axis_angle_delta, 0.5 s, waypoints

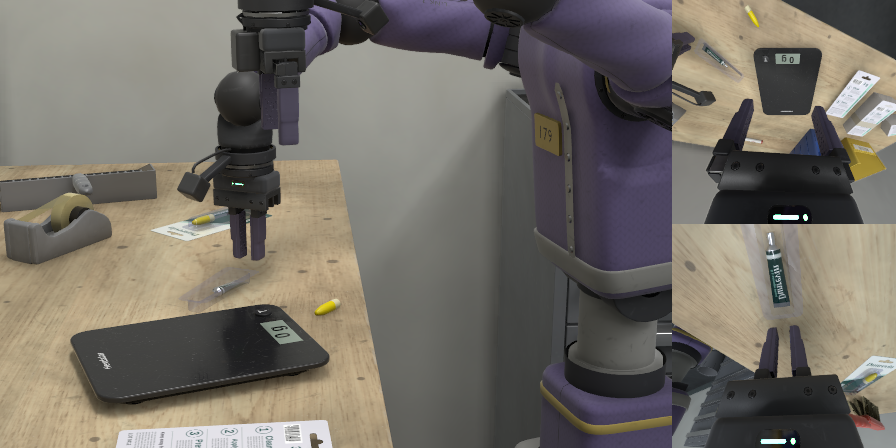R 435 -106 37, 0 0 -100, 77 -64 0, 13. L 440 106 225, 0 0 -100, 0 100 0, 68. Camera 654 1112 427, -25 -93 -28, -97 26 -1

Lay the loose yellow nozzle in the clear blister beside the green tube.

right position: -7.2 12.8 1.2; rotation: 0.37 -0.37 -0.85 14.9; gripper: 2.4
left position: 0.0 0.1 0.0; rotation: -0.22 -0.97 0.05 0.1
